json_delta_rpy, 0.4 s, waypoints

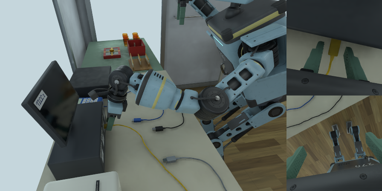R 386 48 370, 0 0 -100, 0 -100 0, 110. L 678 450 62, 32 9 -94, 24 -97 -1, 38. Camera 492 940 528, 8 -83 -56, -100 -7 -3

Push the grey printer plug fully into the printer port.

{"right": {"position": {"x": 0.3, "y": 0.1, "z": -0.1}}, "left": {"position": {"x": -30.1, "y": 5.4, "z": 33.4}, "rotation": {"roll": 0.0, "pitch": 0.1, "yaw": 0.0}}}
